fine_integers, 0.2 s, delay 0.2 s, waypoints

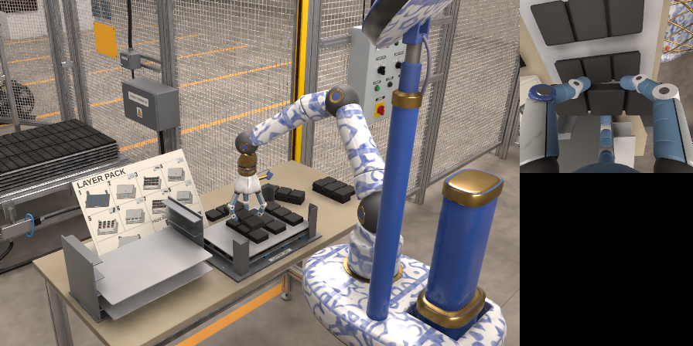R 536 34 922, 0 -1 -100, -80 60 -1, 57, tips 0 -34 145, 29 14 145, -39 21 147. Base. Camera -571 1030 1773, 66 -62 -43, -68 -73 1
53643,3351,92212,13972,-28127,115,5738,0,-3373,14536,2874,1363,14492,-3904,2144,14688,0,0,0

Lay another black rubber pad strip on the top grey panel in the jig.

54719,9523,89550,15604,-27274,40,4291,0,-2658,14315,1574,1563,14191,-1796,922,14169,1,-9,0
